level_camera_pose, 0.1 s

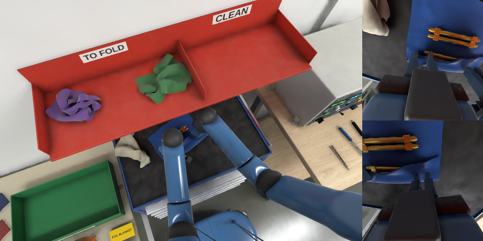R 63 951 391, -8 99 7, 69 0 72, 14. L -68 945 312, -10 99 12, 78 0 63, 24. Base. Camera 991, -2 90 44, 100 2 0
R516738348492599507569500572014 L483736328490599512578500563024 B500500500

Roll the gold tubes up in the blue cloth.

L482736328
